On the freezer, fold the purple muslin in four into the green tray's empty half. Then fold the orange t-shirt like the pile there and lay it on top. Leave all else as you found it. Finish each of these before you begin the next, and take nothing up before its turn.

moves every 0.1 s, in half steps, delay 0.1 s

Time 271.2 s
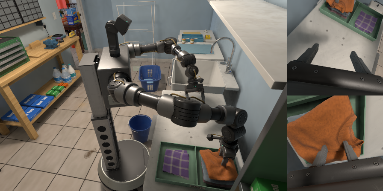C536 R596702379500600501517499599045e538611372 L581678463507574433401500489090e549615566

R504512499
hold
hold
R500500500
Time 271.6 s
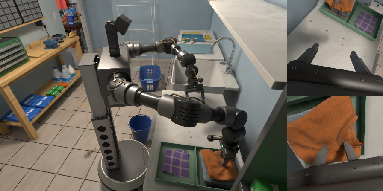C536 R596703379500600501517499599045e539612373 L581678464508574433401500489090e549615566

hold
hold
hold
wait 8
R498494500
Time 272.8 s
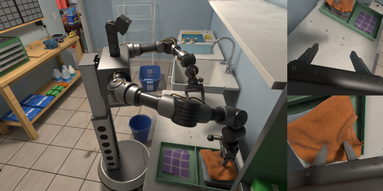C536 R596703379500600501517499599045e539611373 L581678463507574433401500489090e549615566

R498486500498500502500
R500478500
R502474500
R500468500
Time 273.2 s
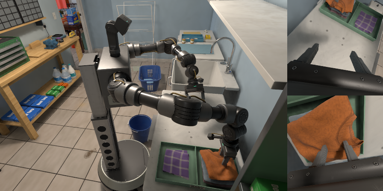C536 R596700379500600500517500599045e539610373 L581678463507574433401500489090e549615566

R498468500500500500504
R498466500
R498464500500500500515
R494462501
